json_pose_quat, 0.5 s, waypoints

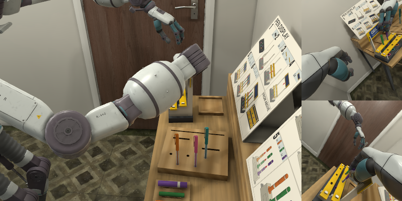R 797 102 167, 3 33 -94, -8 94 33, 0, tips 23 58 150, 29 76 156, 6 76 155. L 750 440 194, 12 -4 -99, -92 36 -12, 32, tips 23 -65 146, 30 -117 155, 6 -118 155. Base. Camera 724 -938 769, -5 83 -56, 100 2 -6
{"right": {"position": [0.797, 0.102, 0.167], "rotation": [0.020, -0.039, 0.985, 0.167], "gripper": 0.000, "thumb": [0.023, 0.058, 0.150], "index": [0.029, 0.076, 0.156], "middle": [0.006, 0.076, 0.155]}, "left": {"position": [0.750, 0.440, 0.194], "rotation": [0.036, -0.562, 0.825, -0.051], "gripper": 0.032, "thumb": [0.023, -0.065, 0.146], "index": [0.030, -0.117, 0.155], "middle": [0.006, -0.118, 0.155]}, "base": [0.000, 0.000, 0.000]}

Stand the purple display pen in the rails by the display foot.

{"right": {"position": [0.796, 0.102, 0.148], "rotation": [0.018, -0.038, 0.986, 0.164], "thumb": [0.024, 0.066, 0.147], "index": [0.029, 0.072, 0.154], "middle": [0.006, 0.072, 0.154]}, "left": {"thumb": [0.023, -0.064, 0.147]}}
